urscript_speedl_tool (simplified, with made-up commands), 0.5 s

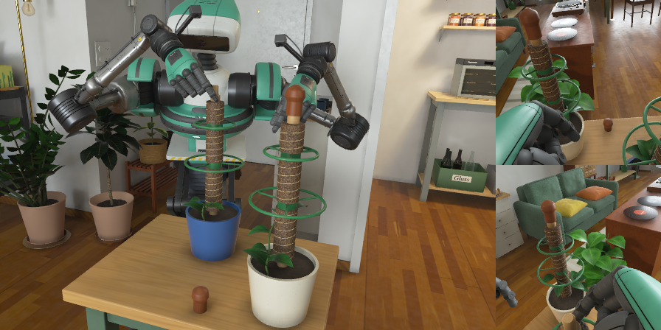R -75 116 886, 65 76 6, 8 1 -100, 9, tips 18 29 124, 17 61 125, 7 45 64, -11 43 57, -22 42 52. L 72 177 892, -48 87 0, 0 0 100, 42, tips 15 -7 125, 15 -86 126, 7 -43 74, -10 -40 66, -21 -39 60. Base. Camera 516, 1 30 95, 100 -4 0

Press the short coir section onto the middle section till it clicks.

right: speedl(in_tool([0.011, -0.003, -0.016, -0.02, 0.02, -0.01]), a=5)
right: rq_move(255)
right: set_thumb([0.002, 0.008, -0.004])
right: set_index([0.002, -0.009, -0.005])
right: set_middle([0.000, 0.000, 0.000])
right: set_ring([0.000, 0.002, -0.002])
right: set_little([0.000, 0.000, 0.000])
left: speedl(in_tool([0.000, 0.000, 0.000, 0.00, 0.00, 0.00]), a=5)
left: rq_move(141)
left: set_thumb([0.000, 0.000, 0.000])
left: set_index([0.000, 0.000, 0.000])
left: set_middle([0.000, 0.000, 0.000])
left: set_ring([0.000, 0.000, 0.000])
left: set_little([0.000, 0.000, 0.000])
set_base([0.000, 0.000, 0.000])
